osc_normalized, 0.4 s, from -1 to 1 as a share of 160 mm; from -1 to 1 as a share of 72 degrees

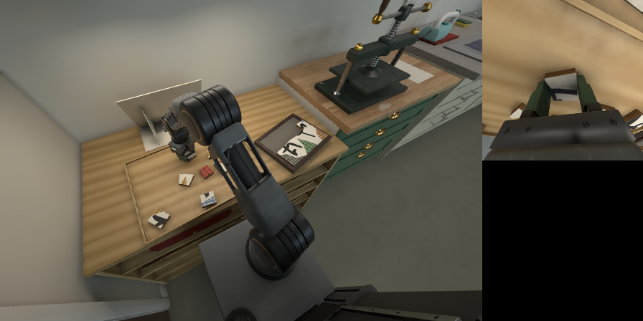R 558 116 26, 0 0 -100, 56 -83 0, 47. Base. Head -27 54. Camera 5 133 666, 52 -27 -81, -46 -89 0

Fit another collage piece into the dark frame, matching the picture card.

[0.001, -0.005, 0.083, 0.000, 0.000, 0.000, 0.09, 0.000, 0.000, 0.000, 0.000, 0.000]
